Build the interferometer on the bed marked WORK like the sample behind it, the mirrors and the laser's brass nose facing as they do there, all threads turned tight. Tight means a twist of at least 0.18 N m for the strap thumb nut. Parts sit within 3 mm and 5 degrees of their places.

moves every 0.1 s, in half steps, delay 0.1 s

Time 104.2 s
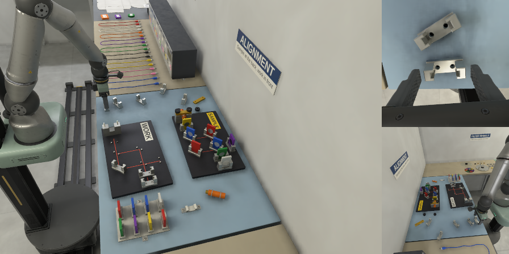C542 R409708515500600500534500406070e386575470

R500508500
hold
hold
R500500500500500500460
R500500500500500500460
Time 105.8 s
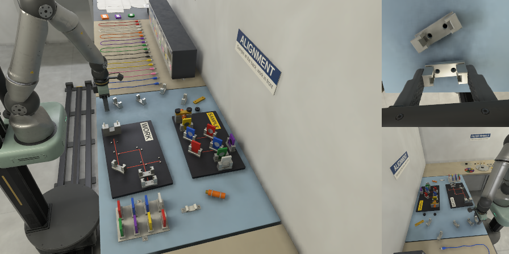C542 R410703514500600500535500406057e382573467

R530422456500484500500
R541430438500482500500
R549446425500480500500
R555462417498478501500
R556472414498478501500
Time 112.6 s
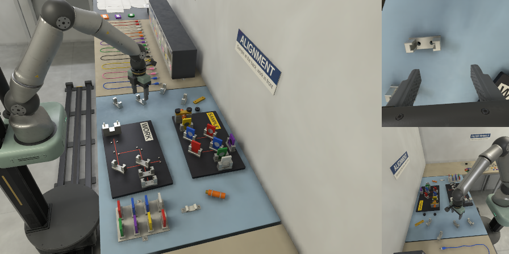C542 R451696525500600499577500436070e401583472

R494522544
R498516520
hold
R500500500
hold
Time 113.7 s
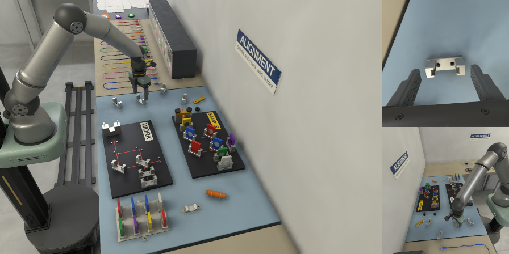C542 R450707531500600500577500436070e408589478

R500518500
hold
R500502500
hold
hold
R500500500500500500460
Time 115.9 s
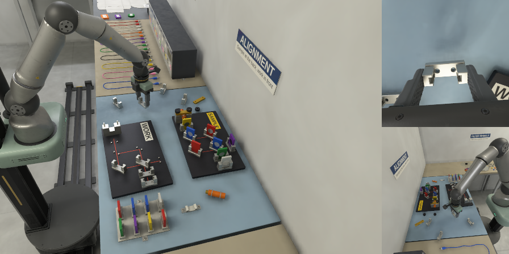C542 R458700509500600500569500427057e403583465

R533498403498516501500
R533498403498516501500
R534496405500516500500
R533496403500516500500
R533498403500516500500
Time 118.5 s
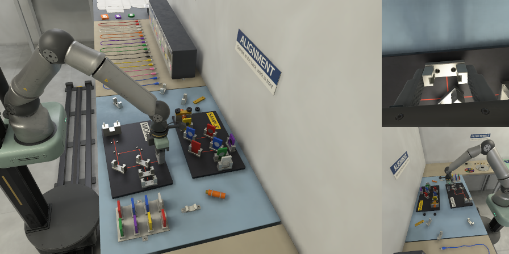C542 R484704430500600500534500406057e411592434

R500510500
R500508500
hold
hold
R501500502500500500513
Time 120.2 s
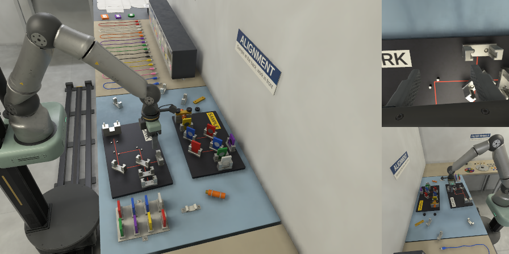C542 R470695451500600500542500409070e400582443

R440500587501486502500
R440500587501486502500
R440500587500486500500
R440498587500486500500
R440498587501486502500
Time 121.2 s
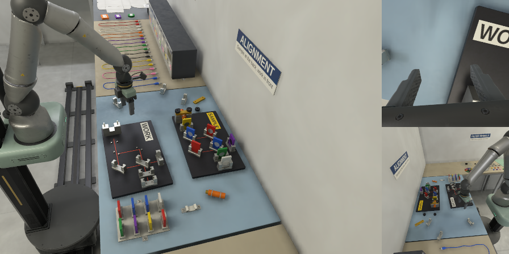C542 R438695497500600499563499423070e385573460

R442500585503486501500
R442502585500488500500
R445508581500490500500
R459516562
R475522538501498502500
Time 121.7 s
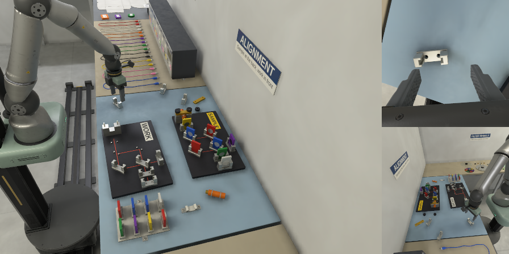C542 R424697519500600500571500429070e385574469

R487516517
R497504505
hold
hold
R500516500
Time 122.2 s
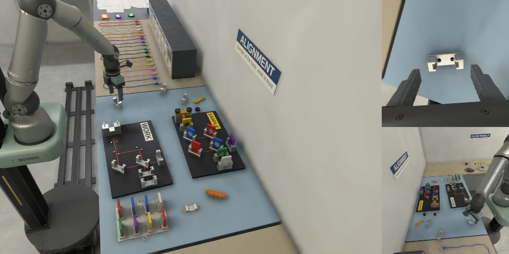C542 R422699521500600500571500430070e386575470

R500534500
R502540499
R500536500
R500528500
R500518500
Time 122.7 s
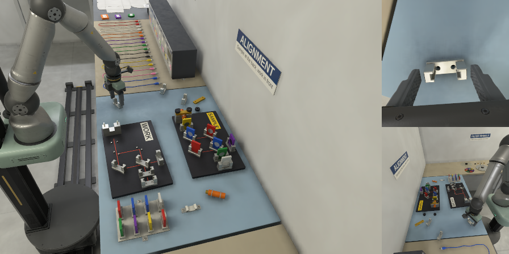C542 R422709521499600500571500430070e393578474

hold
R500502500
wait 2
R500500500500500500460
R500500500500500500460
R500500500500500500460
hold
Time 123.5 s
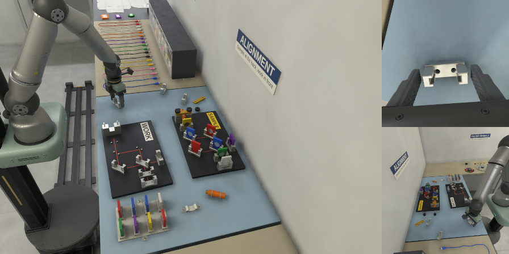C542 R422709522500600500571500430065e393579474

R500500500500498500460
R500500500500498500490
R500500500500500500490
R500500500500502500490
hold
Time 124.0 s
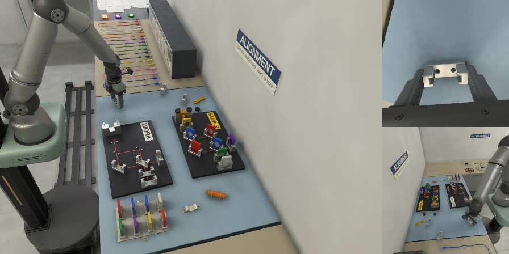C542 R422709522500600500571500430057e393579474

hold
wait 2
R499476498
R500448494500498500500
R503428478500494500500
R508420460500492500500
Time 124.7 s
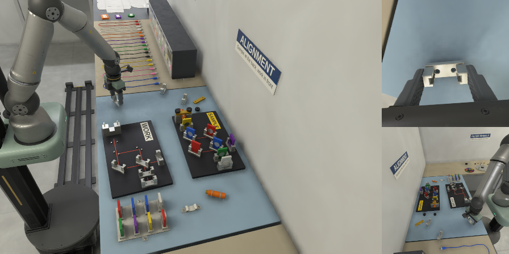C542 R423699519500600500573500431057e386575469

R512426439500492500500
R515442424500490500500
R520458413500490500500
R520470407500490500500
R519482403498490501500
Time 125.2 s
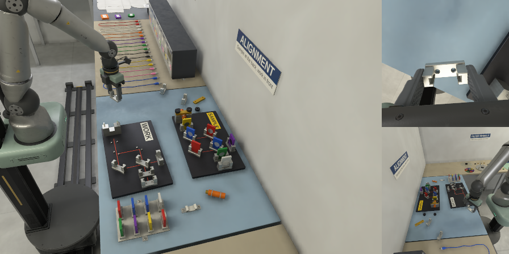C542 R427684498500600501579500438057e367568460

R519488403498490501500
R521494403500490500500
R520498401500490500500
R520504401497490499500
R521508403497490499500
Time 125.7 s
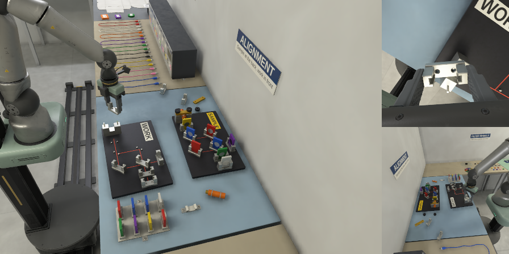C542 R431683473500600501584501445057e363567457

R519512403500490500500
R519520403500490500500
R520530407498490501500
R519540416497490499500
R514552434499492498500
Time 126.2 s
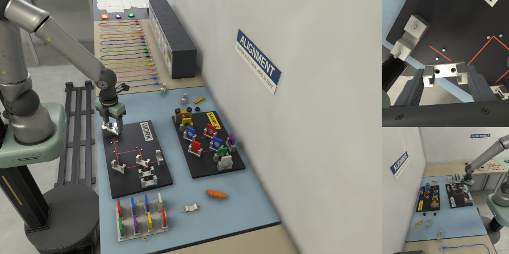C542 R437690444500600500589500454057e372569450

R508558453500494500500e551518462
R505550475e542516469
R501536491
R499518498
hold
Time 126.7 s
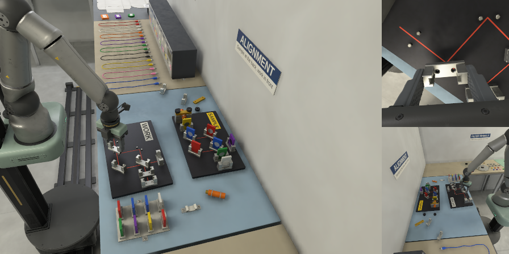C542 R438702437500600500590500457057e382573443

R500500500
hold
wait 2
R500502500
R500506500
R502508499
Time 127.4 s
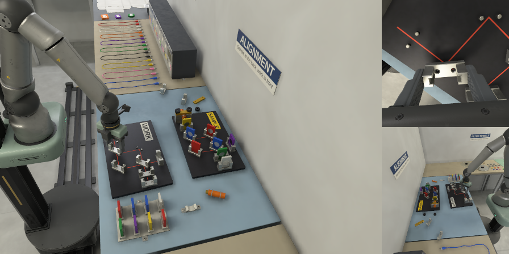C542 R438703437500600500590500457057e382573443

R502508499
R500508500
R498508501
R500508500
R500510500
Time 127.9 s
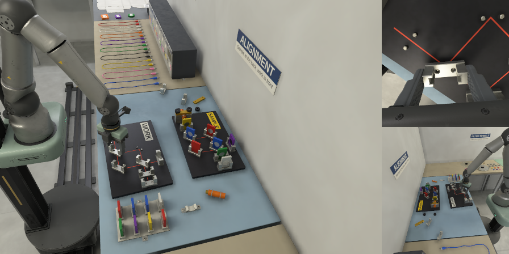C542 R438705437500600500590500457057e384574442

hold
hold
R500502500500500500513
hold
hold
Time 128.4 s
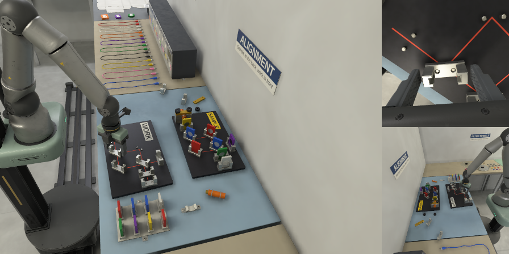C542 R438706437500600500590500457070e385574442

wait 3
R501474502
R506448511500502500500
R523450539500508500500
R545466567500518500500
R557482582500526500500
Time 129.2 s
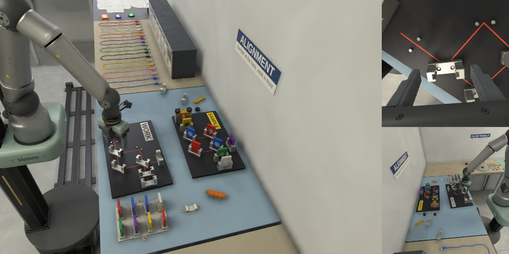C542 R442697443500600500588500452070e381572447

R558494586500532500500
R558500586500536500500
R558500586500538500500
R556500587500538500500
R559500588500536500500
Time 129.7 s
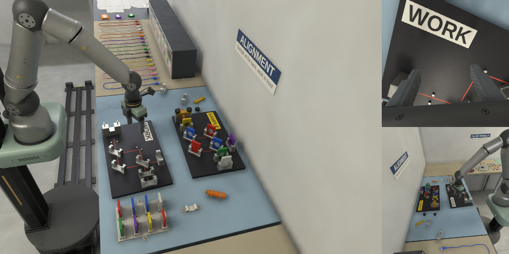C542 R460695469500600500565500424070e394577455

R559500588502536499500
R558500586501536497500
R558500586499536498500
R558500586500538500500
R558500586502538499500
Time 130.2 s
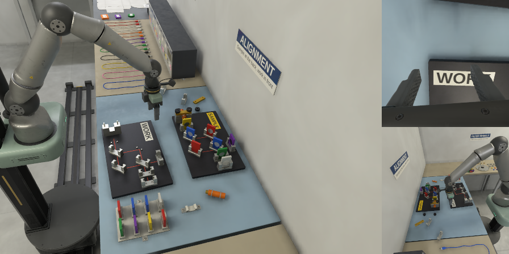C542 R477695494500600500534500406070e407586467

R556500587502536499500
R557500589500536500500
R559500588499536498500
R558500586499536498500
R558500586500536500500
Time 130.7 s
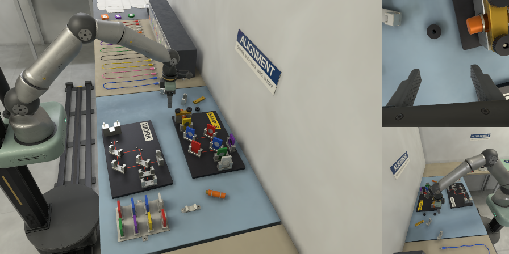C542 R493695518500600499499499400070e418600482

R558504586502532499500
R555508583501526497500
R542516562499516498500
R528522539
R514514516502502499500
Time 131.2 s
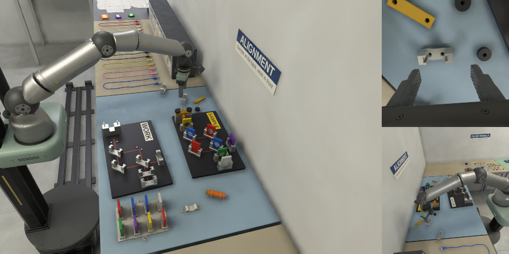C542 R505698536499600499479499402070e428622495

R504504505
hold
hold
R500516500
R501534502
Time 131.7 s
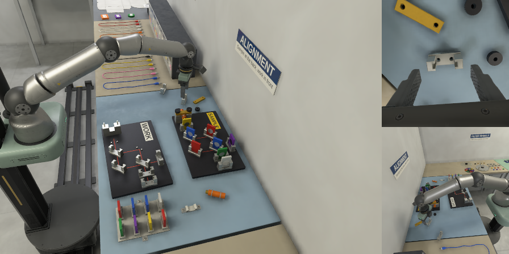C542 R506699538500600500479500402070e428623496

R503540501
R500536500
R500526500
R500518500
R500508500
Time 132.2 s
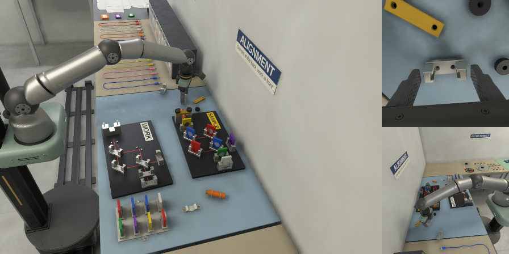C542 R506709538500600500479500402070e429627496

R500502500
hold
hold
R500500500500500500460
R500500500500500500460
R500500500500500500460
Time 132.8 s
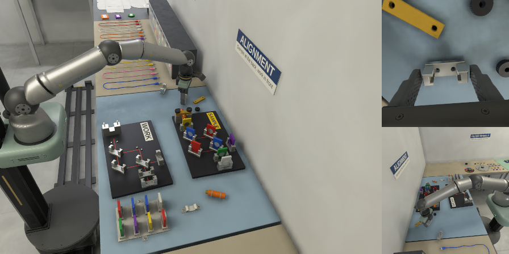C542 R506709538500600500479500402057e429627496

R500500500500500500490
R500500500500500500490
R500500500500500500490
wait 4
R499474498
R498444494500496500500
R492420482500484500500
R483412468500474500500
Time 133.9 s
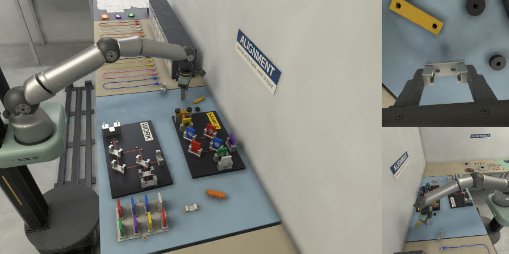C542 R506699536500600500484500401057e427620494

R474418446500468500500
R466434429500464500500
R460454418500464500500
R458470411498464501500e463428432
R457486407499464503500
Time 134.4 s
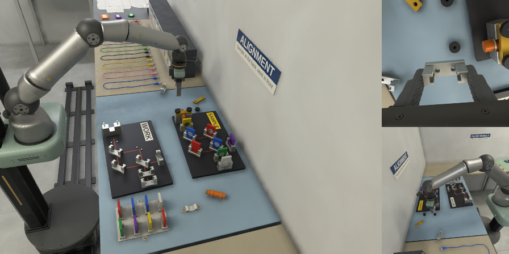C542 R496682516501600500518500402057e417598479

R457496407501464502500
R455502408500464500500
R454506406500464500500
R455512408500464500500
R455514408498464501500
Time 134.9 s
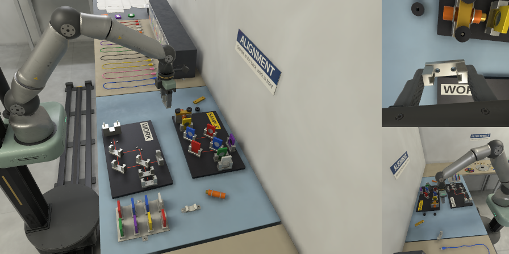C542 R482684487501600500554500416057e406585463

R455514408498464501500
R457516407501464502500
R457518407501464502500
R457518407498464501500
R455522409498464501500
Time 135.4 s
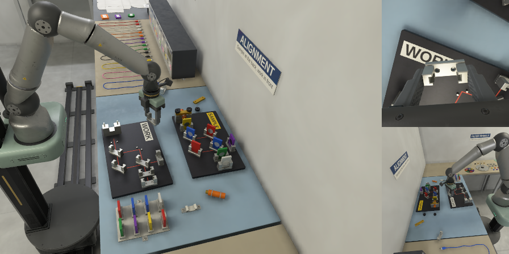C542 R469689461500600500580500440057e396579451

R457530413500464500500
R464540423500470500500
R471546438500480500500
R482544464500490500500
R491536484
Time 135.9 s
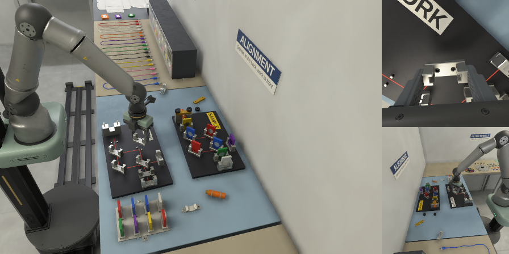C542 R461700445500600500590500457057e395579443

R498520494
hold
hold
hold
R500502500
R499504498
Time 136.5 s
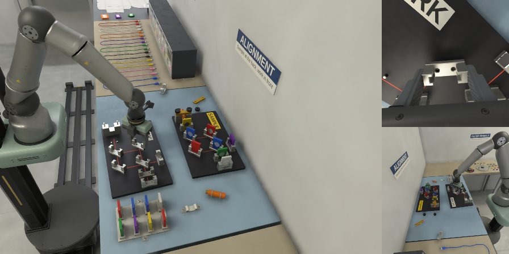C542 R461702445500600500590500457057e397580443

R499508498
R500510500
R500508500
R500508500
R500508500
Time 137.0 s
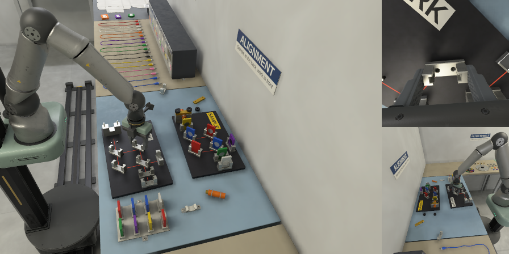C542 R461705445500600500590500457057e398580442

R500510500
hold
R500502500
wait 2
R500502500500500500513
hold
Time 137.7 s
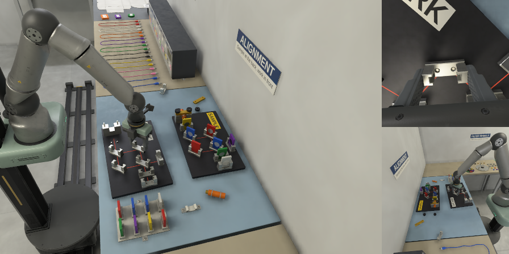C542 R461706445500600500590500457068e399581442

hold
hold
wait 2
R501474502
R501450510
R504450545500508500500
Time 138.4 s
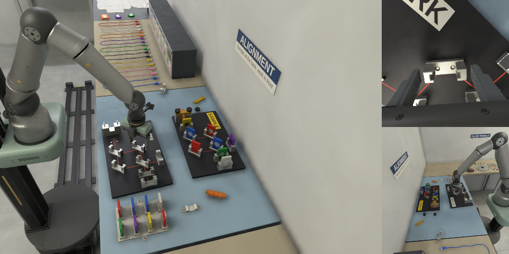C542 R461699447500600500590500456070e395579443

R510466581498518501500
R513482597498528501500
R513492597500534500500
R513500597503536501500
R515500596502536499500
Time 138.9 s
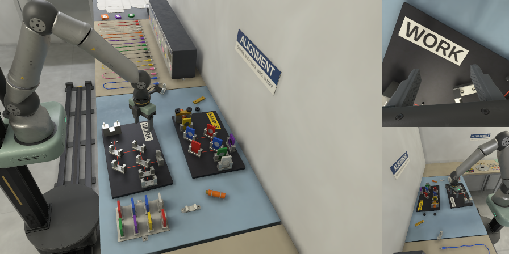C542 R465695473500600500573500432070e397579455

R515500596500536500500
R513500597500536500500
R513500597500536500500
R513498597500538500500
R513500597500538500500
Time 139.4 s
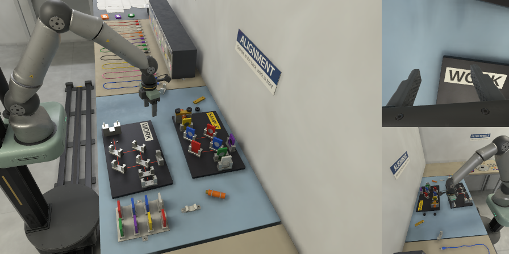C542 R469695501500600500544500410070e402583468

R513500597502536499500
R513500597502536499500
R513500597500536500500
R513500597500536500500
R513500597500536500500
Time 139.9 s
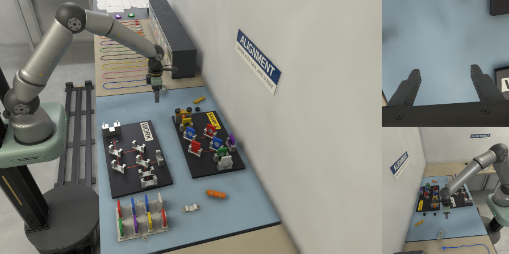C542 R472695528499600500510500401070e407590483

R513500597499536498500
R514500599501536497500
R513504597502534499500
R514508592500528500500
R511516572500518500500
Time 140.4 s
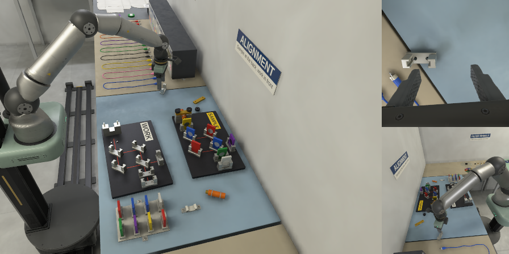C542 R476696554500600499480499402070e411603500

R505522547
R502516520
hold
R502500499
hold
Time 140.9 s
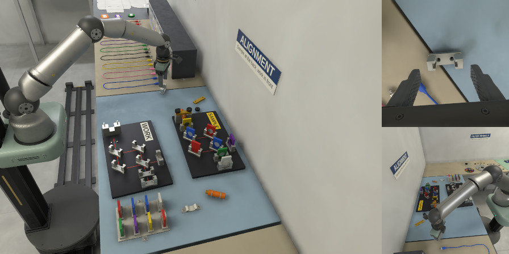C542 R477699558500600500479500402070e412608504

R500504500
R500516500
R500530500
R500538500
R500536500
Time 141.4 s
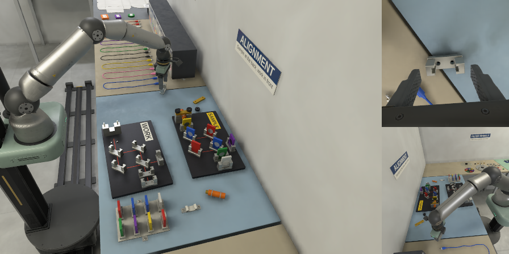C542 R477705558500600500479500402070e413610505

R500528500500502500500
R502518499
R500508500
hold
hold
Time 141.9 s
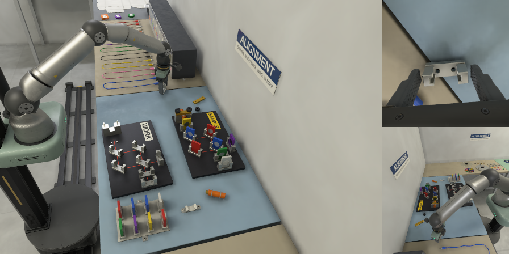C542 R477709559500600500478500402070e414612506

hold
R500500500500500500460
R500500500500500500460
R500500500500500500460
R500500500500500500490
R500500500500500500490
R500500500500500500490
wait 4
R496480489
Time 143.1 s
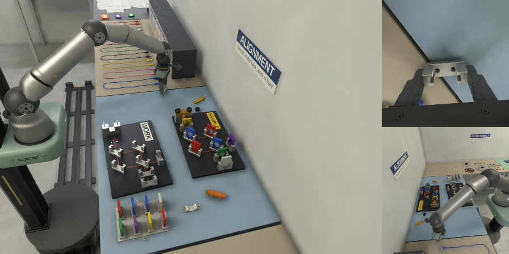C542 R477709559500600500478500402057e414612506

R489460472500502500500
R478454446500510500500
R471460423500516500500
R465464413500522500500
R464466409500524500500e462436443
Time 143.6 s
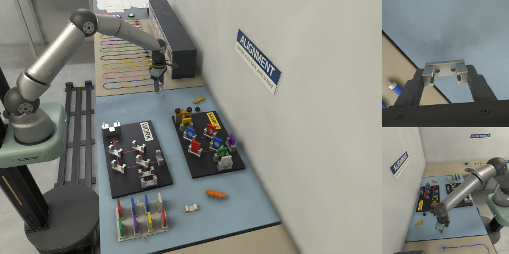C542 R469698540500600501464501407057e406595496

R462470409498524501500
R462470409498526501500
R462470411500526500500
R466470408501526502500
R464470409499524503500
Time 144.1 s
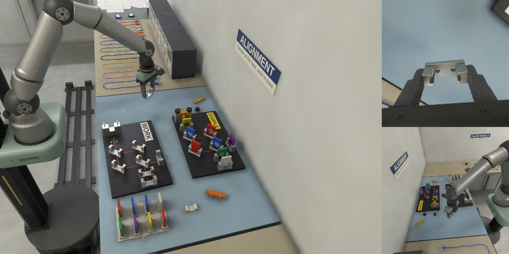C542 R460690517500600501445501417057e393581481

R464472409498524501500
R462472409500526500500
R464474409500526500500
R463476407498524501500
R463480407499524503500
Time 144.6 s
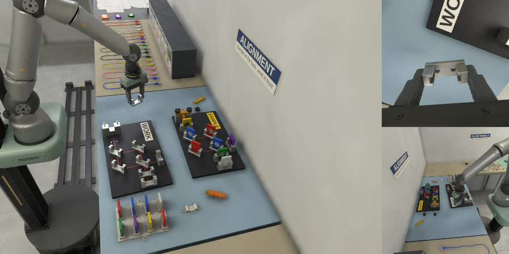C542 R448682488501600500425501434057e378572469

R462486405501526502500
R463494407500526500500
R461504408498524501500
R464516409498524501500
R466536415500526500500
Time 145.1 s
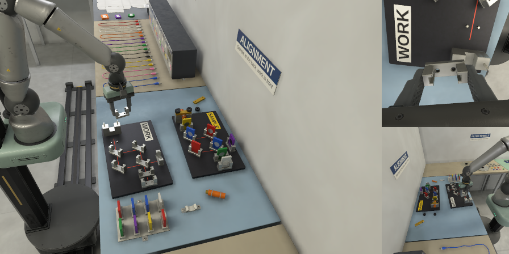C542 R438683465500600500412500453057e367568459

R470554428500524500500
R479566450498518501500
R487568468498512501500
R495556485500506500500
R498540494
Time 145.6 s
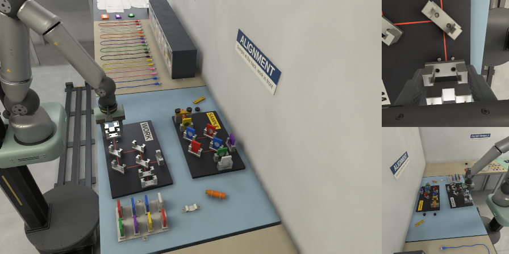C542 R433700452500600500406500467057e376570460

R499520498
hold
R501500502
hold
hold
